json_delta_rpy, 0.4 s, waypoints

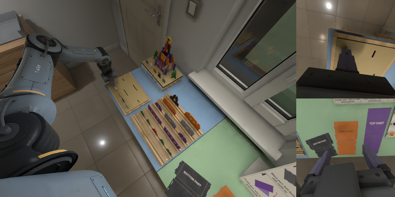R 370 -385 254, 0 0 -100, 0 -100 0, 94. L 367 627 37, -1 0 -100, 99 -15 -1, 3. Base. Head 47 63. Camera 203 47 838, 31 34 -89, 74 -68 0

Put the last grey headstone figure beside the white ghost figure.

{"right": {"position": {"x": 0.2, "y": -0.3, "z": 0.4}}, "left": {"position": {"x": -0.1, "y": 0.1, "z": -1.0}, "rotation": {"roll": -0.3, "pitch": -0.4, "yaw": 0.0}, "grip": 0.30}, "head": {"pan": -0.1, "tilt": 0.0}}
